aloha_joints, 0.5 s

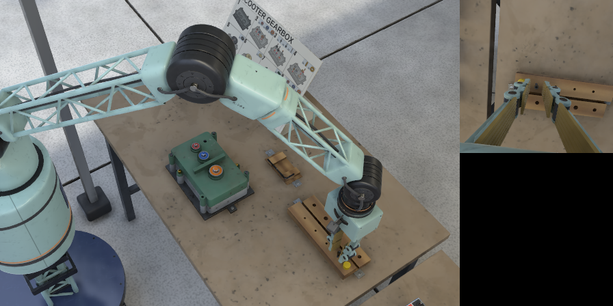R joints 45 56 78 0 46 -45, 692 -657 71, -1 1 -100, 0 100 1, 30. Torso joints 155. Camera 6 -1146 1547, 33 50 -80, 84 -55 0
[0.781, 0.986, 1.355, -0.002, 0.810, -0.778, 0.17, 0.155]

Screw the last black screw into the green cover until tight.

[0.781, 0.986, 1.355, -0.001, 0.810, -0.778, 0.00, 0.155]
